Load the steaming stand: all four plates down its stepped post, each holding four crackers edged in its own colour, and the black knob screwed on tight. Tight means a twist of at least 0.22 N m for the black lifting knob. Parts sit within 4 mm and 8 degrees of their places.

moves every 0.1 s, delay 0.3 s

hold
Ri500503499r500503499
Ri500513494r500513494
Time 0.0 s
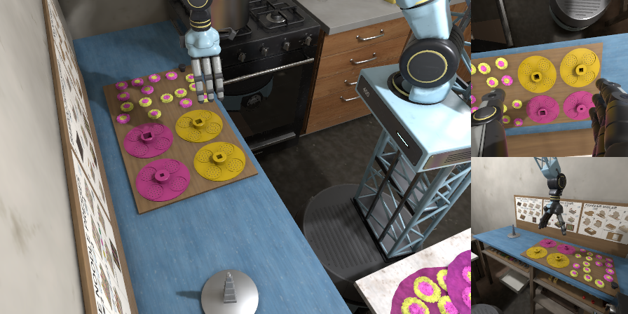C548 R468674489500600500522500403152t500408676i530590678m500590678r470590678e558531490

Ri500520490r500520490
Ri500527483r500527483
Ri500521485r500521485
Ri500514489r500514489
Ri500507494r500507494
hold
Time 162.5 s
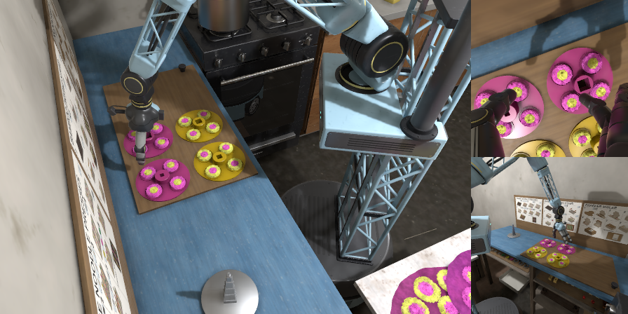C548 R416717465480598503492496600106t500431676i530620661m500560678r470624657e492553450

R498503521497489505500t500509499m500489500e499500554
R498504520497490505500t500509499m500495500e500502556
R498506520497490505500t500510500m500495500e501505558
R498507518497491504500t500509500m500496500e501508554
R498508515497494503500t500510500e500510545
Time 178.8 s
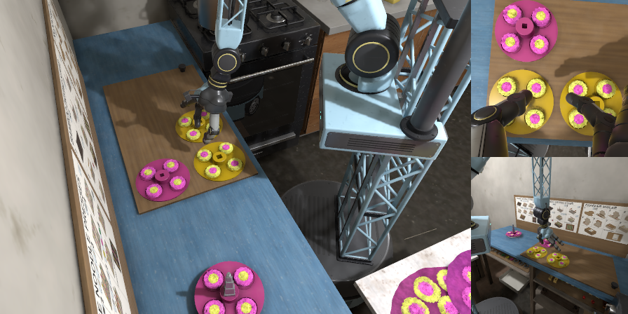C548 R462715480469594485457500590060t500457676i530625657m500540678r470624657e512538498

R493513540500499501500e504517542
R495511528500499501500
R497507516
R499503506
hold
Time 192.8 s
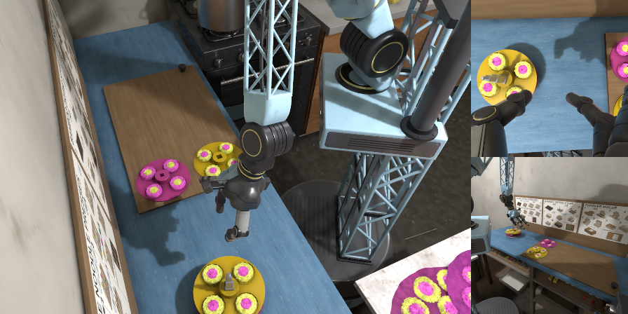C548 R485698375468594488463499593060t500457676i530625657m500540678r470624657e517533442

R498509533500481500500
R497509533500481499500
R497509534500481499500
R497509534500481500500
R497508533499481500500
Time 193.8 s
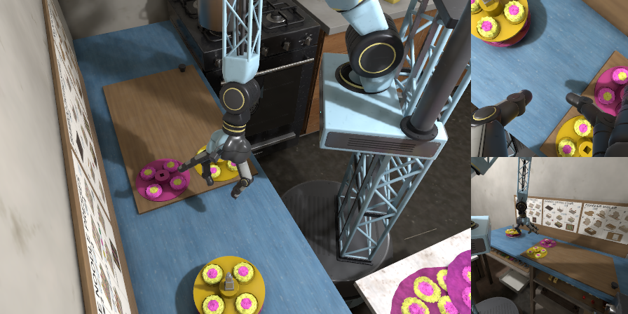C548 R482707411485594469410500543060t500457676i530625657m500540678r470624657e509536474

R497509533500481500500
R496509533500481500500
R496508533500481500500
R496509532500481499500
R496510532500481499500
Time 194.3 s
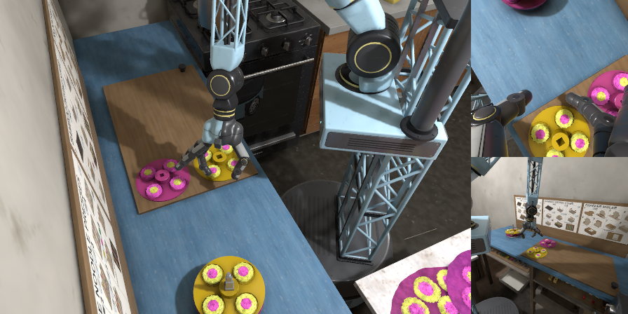C548 R480712428496594466400499509060t500457676i530625657m500540678r470624657e506540488

R496510532500481500500
R496510533500481500500
R496511534501483500500
R496513536501485500500
R497513532500489500500
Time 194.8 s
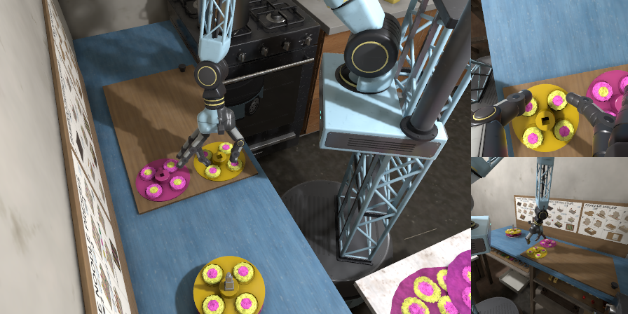C548 R479717444507594466403499477060t500457676i530625657m500540678r470624657e504545499

R497510524500494500500
R499506513
R500503505
R500501501501500500500
R500500500
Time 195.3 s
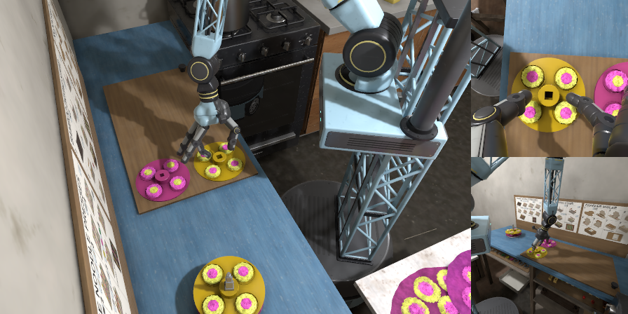C548 R478722458513594468408499461060t500457676i530625657m500540678r470624657e502550507

hold
R500502499
R499506499
R499512498
R499516499
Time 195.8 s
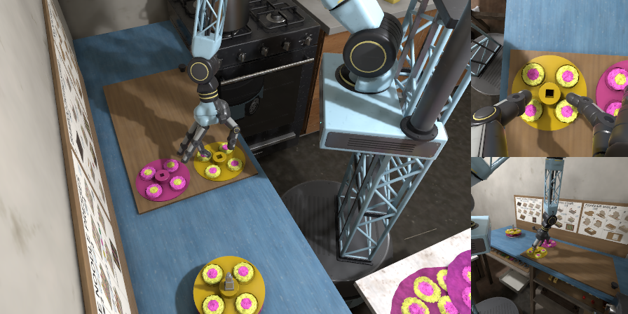C548 R478723458513594468408500461060t500457676i530625657m500540678r470624657e501550506

R500516499500501499500
R500513500
R500508500
R500503500
hold
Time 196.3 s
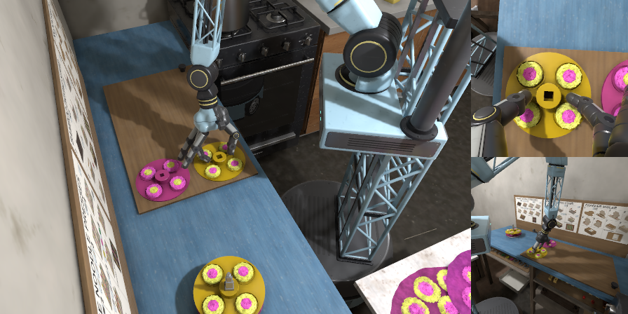C548 R477730457514594468408501461060t500457676i530625657m500540678r470624657e496556507

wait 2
Rt500504500m500497500
Rt500507500m500493500
Rt500510500m500490500
Rt500511500m500490500
Rt500503500i500499501m500496500r500499501
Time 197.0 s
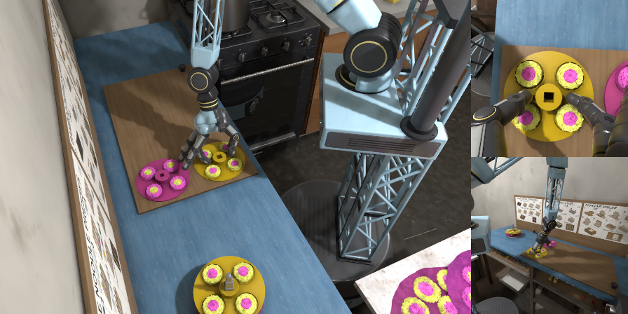C548 R477731457514594468408500461058t500458676i530625657m500539678r470624657e495557507

Rt500504499i500494505m500493498r500493506
Ri500493506
Rt500507499i500492506m500491498r500492506
Ri500492506r500492506
Ri500492506r500492506
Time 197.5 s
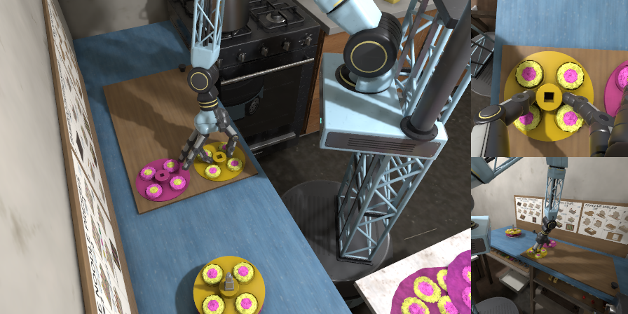C548 R477731457514594468408500461044t500464676i530621660m500532678r470621660e495557506

Ri500492505r500492505
Ri500492505r500492505
R499496500i500492505m500491498r500492505
R500490500i500492505r500492505
R501484492t500506498i500492504
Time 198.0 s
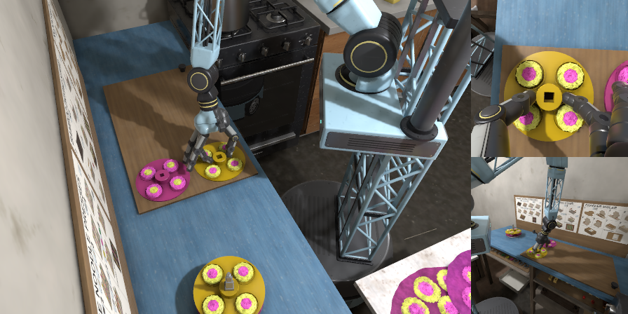C548 R477731457514594468408501461044t500465676i530609669m500532678r470608669e495557506

R502482481
R503485466501501500500
R504489453500502500500i500496501
R505490445500503500500
R505486445500504500500
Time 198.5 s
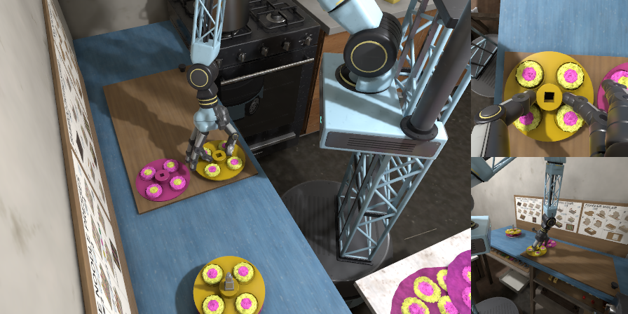C548 R478724452513594468408500462044t500465676i530598675m500532678r470600675e498551500

R506480446500505500500
R506476447500506500500
R505473448499506500500
R504470449499505500500
R504469450499505500500e524478463
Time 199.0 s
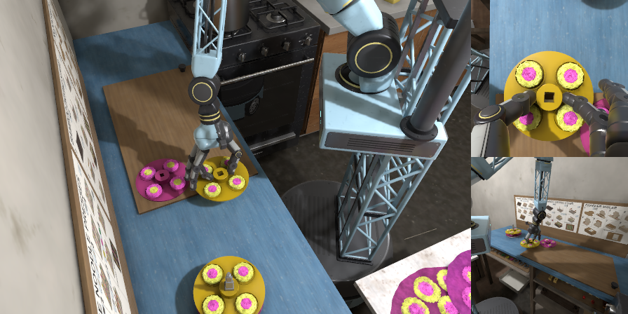C548 R480716422511594468405501470044t500465676i530594676m500532678r470599675e500544480

R505468450500505500500e527479462
R505469450500506500500e527481465
R504469450499505501500e527483468
R504472449499505501500e525487468
R505478447500505500500
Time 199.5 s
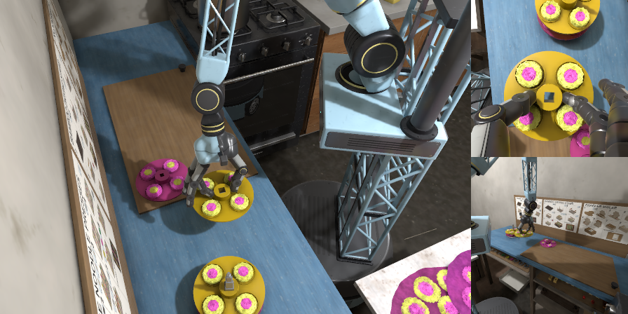C548 R483700395508594467402501480044t500465676i530594676m500532678r470599675e512533460

R505485445500505500500
R505493444499505500500
R505499445499505500500
R505502445499504500500
R505503449500503501500
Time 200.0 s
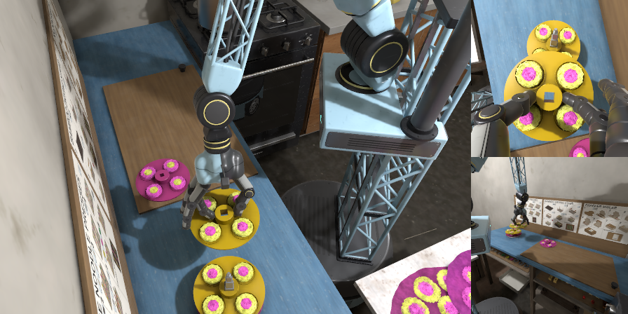C548 R485691370505594467401501488044t500465676i530594676m500532678r470599675e522530442

R504502457
R503501467
R501500478
R501500488
hold
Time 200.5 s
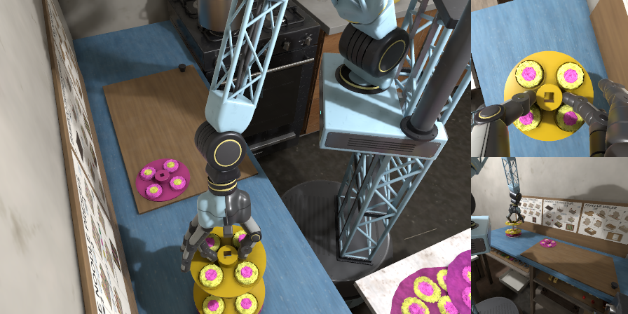C548 R487692344503594467400501493044t500465676i530594676m500532678r470599675e525535424

hold
hold
hold
R500503501
R500508502
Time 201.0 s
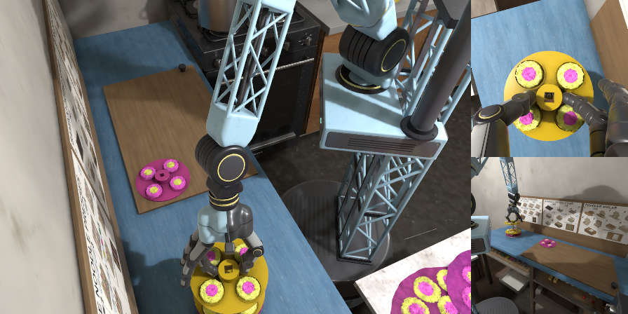C548 R488692339502594466400500493044t500465676i530594676m500532678r470599675e525536422

R500515503
R500518502
R500516501
R500511500
hold
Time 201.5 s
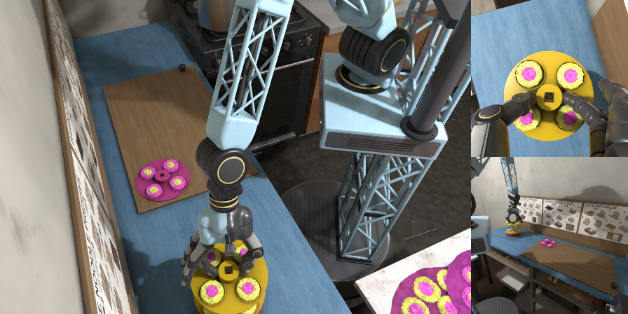C548 R488697340502594466400500493044t500465676i530594676m500532678r470599675e521539420

R500501501
R500499501
hold
R500499500500501500500
R500501500
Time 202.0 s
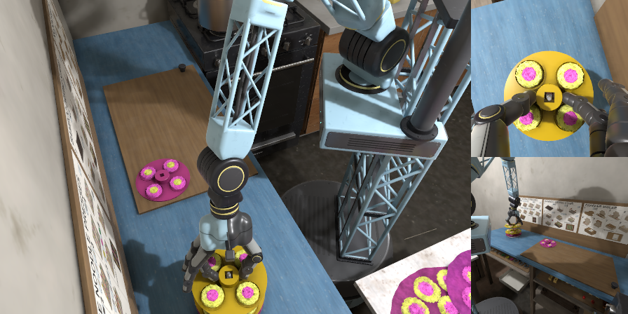C548 R487701340502594466400500493044t500465676i530594676m500532678r470599675e519541419

R500503501
R500505501
R500505501
R501504500
R501504500
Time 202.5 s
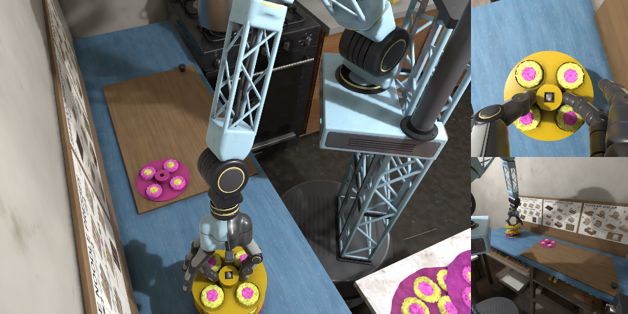C548 R487703340502594466400500494044t500465676i530594676m500532678r470599675e519542419

R500505500
R500505501
R500505501
R501504501
R500504500
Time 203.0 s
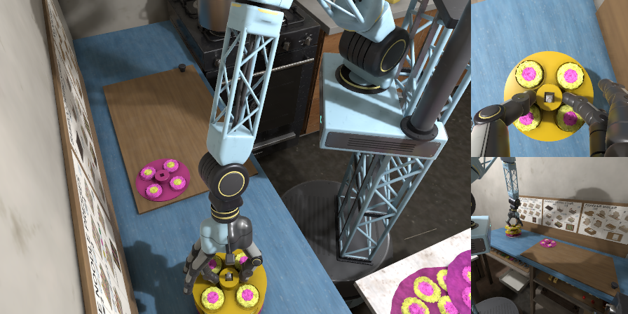C548 R487706340502594466400500494044t500465676i530594676m500532678r470599675e517543418

R500504500
R500505500
R500505500
R500505501
R500504501
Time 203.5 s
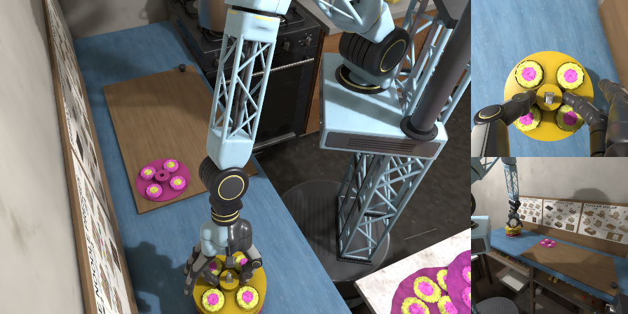C548 R487709340502594466400500494044t500465676i530594676m500532678r470599675e515545417

R501504501
R500504500
hold
R500499500
hold
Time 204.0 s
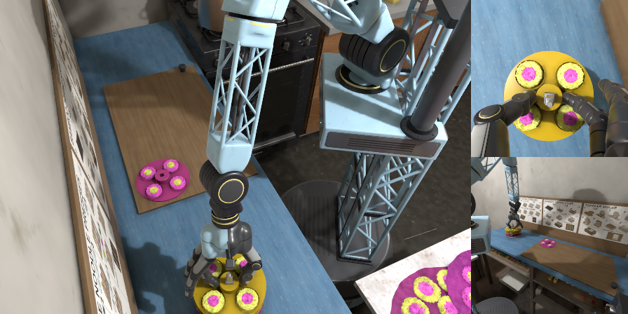C548 R487711340502594466400500494043t500465676i530594676m500532678r470599675e513547417

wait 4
Rt500503500m500495499
Rt500501500m500499500
Rt500499500m500501500
hold
Rt500499500m500501500
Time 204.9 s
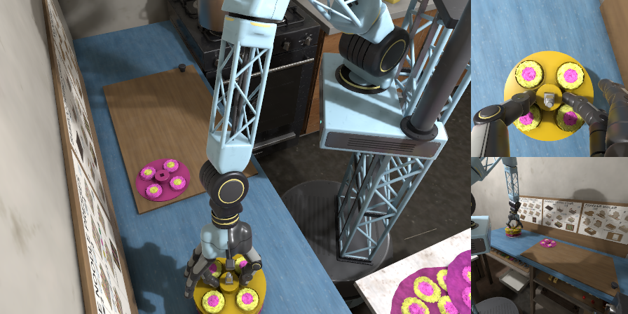C548 R487711340502594466400500494047t500464676i530594676m500533678r470599675e514547417

Rt500499500m500501500
Rt500495500i500504498m500506500r500503498
Rt500493500i500514493m500507500r500514491
Rt500495500i500522488r500515490
Ri500520488r500516489
Ri500514490r500513490
Ri500509493r500510492
Ri500506495
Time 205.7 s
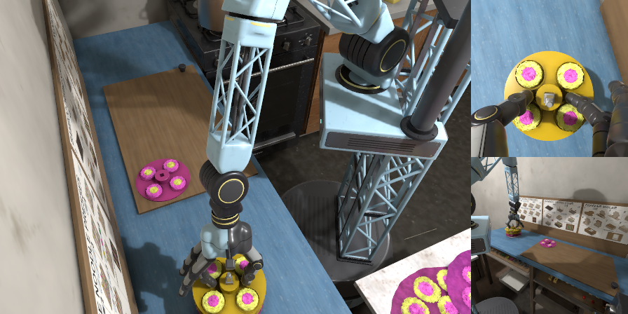C548 R487711340502594466400500494059t500458676i530616664m500540678r470616664e514547417

Ri500504497
R500496500
R500489500i500501499r500501499
R500479504
R500470512
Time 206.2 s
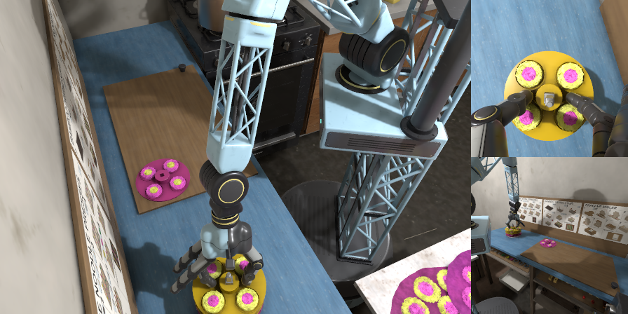C548 R487710340502594466400500494060t500458676i530625657m500540678r470624658e514547417

R497470525
R494483541
R487498552500499499500
R478508554500497499500
R471511551500496499500
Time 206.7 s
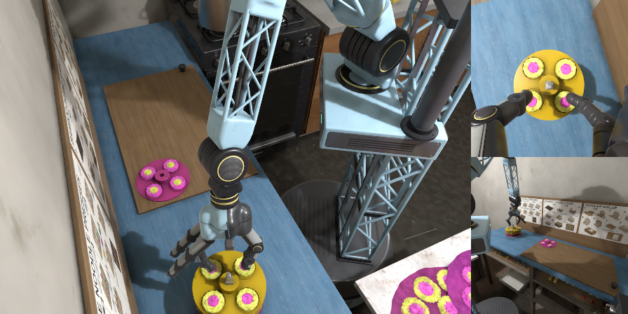C548 R486698349501594466400499494060t500458676i530625657m500540678r470625657e519537427

R468512549500495499500
R467512548500494500500
R467512548500494500500
R468512548500494500500
R468513548500493499500
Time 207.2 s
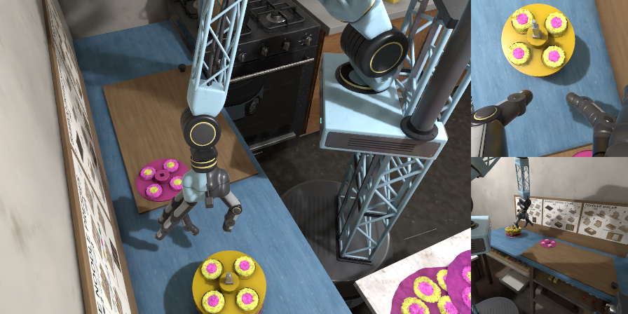C548 R470704378505594466401500485060t500458676i530625657m500540678r470625657e506540448

R467513548500494500500
R467512548500494500500
R467512548500494500500
R468512548500494500500
R468513548500494500500
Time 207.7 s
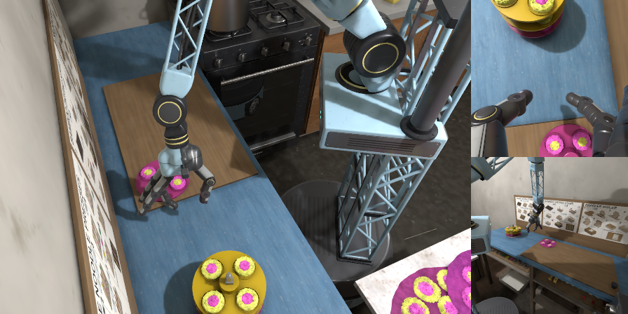C548 R454711403509594467404500474060t500458676i530625657m500540678r470625657e495548466

R468514547501494500500
R469515545501494500500
R473516541500495500500
R479514535500497500500
R486511525
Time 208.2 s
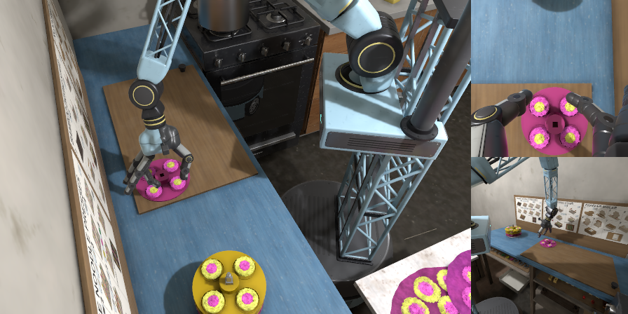C548 R437718428513594468407501463060t500458676i530625657m500540678r470625657e488558481

R492507514
hold
hold
hold
hold
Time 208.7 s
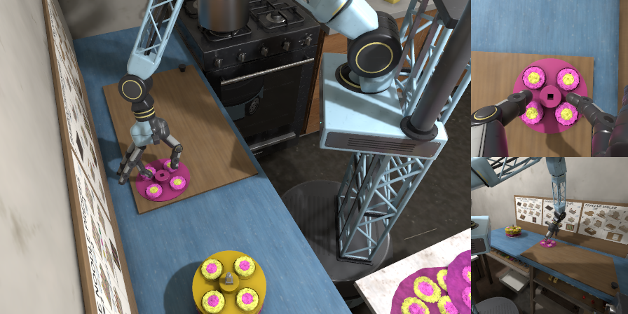C548 R432722437514594468408501461060t500458676i530625657m500540678r470625657e484564488

hold
R498504501
R497509501500500501500
R497515501
R498518501
R500516501
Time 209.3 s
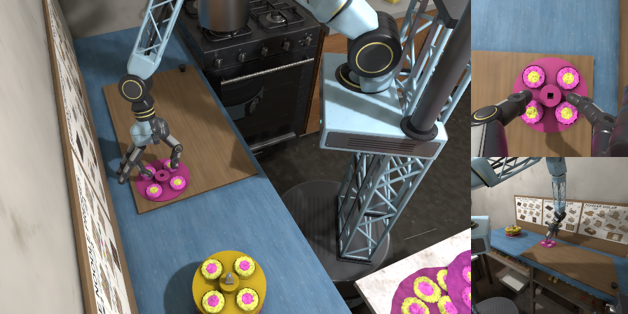C548 R431724437514594468408500461060t500458676i530625657m500540678r470625657e483565488

R500512500
R500505500
hold
hold
Rt500502500m500498500
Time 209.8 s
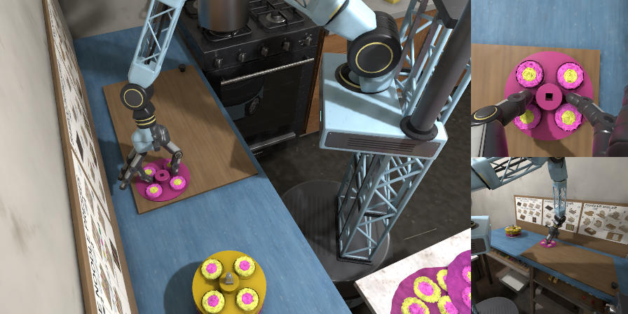C548 R431730438513594468408500461060t500458676i530625657m500540678r470625657e480570488

R500501500t500505500m500495500
Rt500509500m500491500
Rt500511500m500489500
Rt500502500m500497500r500499501
Rt500505499i500495504m500493498r500495505
Rt500506499i500493506m500492498r500493506
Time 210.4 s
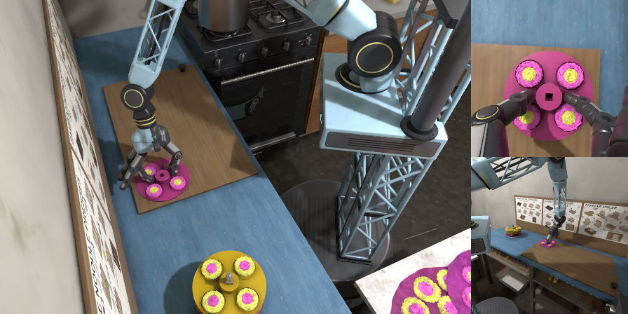C548 R431730438513594469408500461045t500464676i530625657m500533678r470625657e480570488

Rt500507499i500492506m500491498r500493506
Ri500492506r500492506
Ri500492506r500492506
Ri500492505r500492506
Ri500492505r500492505
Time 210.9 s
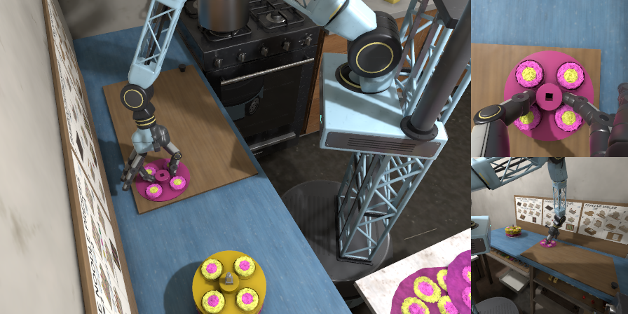C548 R431730438514594469408500461044t500465676i530615665m500532678r470615665e480570488

R500500500i500492505r500492505
R500495500i500492505
R501489498i500492505r500494503
R506485489i500492504
R512485478
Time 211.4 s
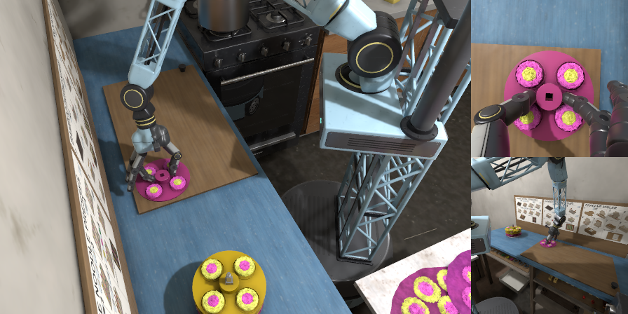C548 R431730438513594469408500461044t500465676i530602673m500532678r470604672e480570488

R520487466500502500500r500496502
R524489458500503500500
R527485455500504500500i500498501r500496502
R527480455500504500500
R526474456500505500500
